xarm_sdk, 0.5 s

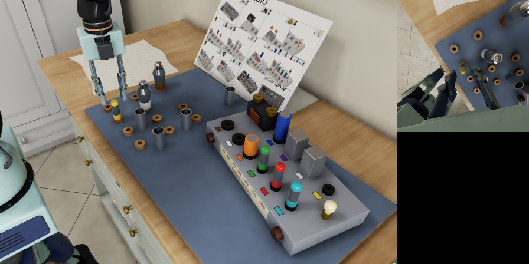R 350 192 109, 0 0 -100, 98 -21 0, 41. Base. Camera 117 -523 600, 44 61 -66, 81 -59 0
arm.set_servo_cartesian([350.2, 192.2, 109.5, -180.0, 0.1, 78.0])
arm.set_gripper_position(253)
base.move(0.0, 0.0, 0.0)

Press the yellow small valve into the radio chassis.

arm.set_servo_cartesian([350.5, 192.4, 77.6, -180.1, 0.0, 77.9])
